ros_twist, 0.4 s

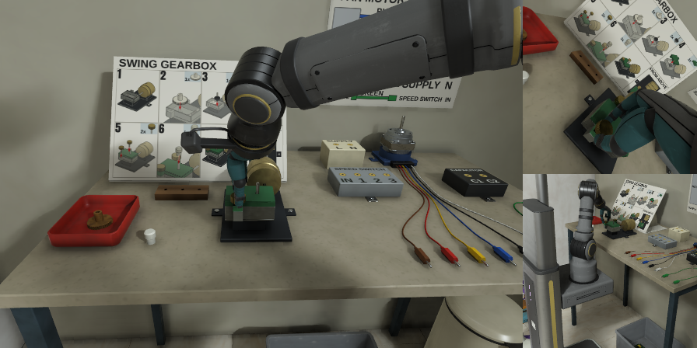R 394 319 938, -2 0 -100, 100 9 -2, 10, tips 13 24 104, 13 55 105, 6 37 53. Base. Camera -33 319 1179, 90 -8 -42, -7 -100 4

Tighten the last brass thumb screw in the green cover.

twist: {linear: {x: 0.001, y: -0.001, z: 0.001}, angular: {x: -0.02, y: -0.02, z: -2.08}}
gripper: {position: 0.000}
thumb: {thumb_x: 0.000, thumb_y: 0.000, thumb_z: 0.000}
index: {index_x: 0.000, index_y: 0.000, index_z: 0.000}
middle: {middle_x: 0.000, middle_y: 0.000, middle_z: 0.000}
cmd_vel: {linear: {x: 0.000, y: 0.000}, angular: {z: 0.000}}
